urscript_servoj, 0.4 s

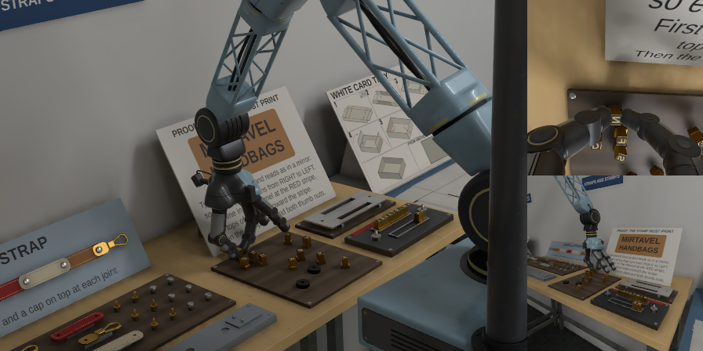R joints -11 38 -10 108 5 35 84, 696 28 30, 0 -5 -100, 10 -99 5, 7, tips 0 -15 175, 30 116 164, 0 15 177, -30 116 164. Torso joints 507. Base. Camera -606 1072 809, 71 -61 -35, -67 -74 -6
servoj([-0.1998, 0.6585, -0.1721, 1.8817, 0.0918, 0.6094, 1.4632])
rq_move(244)
set_thumb([0.000, -0.015, 0.175])
set_index([0.030, 0.116, 0.164])
set_middle([0.000, 0.015, 0.177])
set_ring([-0.030, 0.116, 0.164])
set_torso([0.507])
set_base([0.000, 0.000, 0.0000])

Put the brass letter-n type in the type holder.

servoj([-0.2070, 0.6087, -0.1882, 1.8812, 0.0894, 0.6594, 1.4744])
rq_move(255)
set_thumb([0.000, -0.005, 0.172])
set_index([0.030, 0.103, 0.172])
set_middle([0.000, -0.001, 0.171])
set_ring([-0.030, 0.104, 0.172])
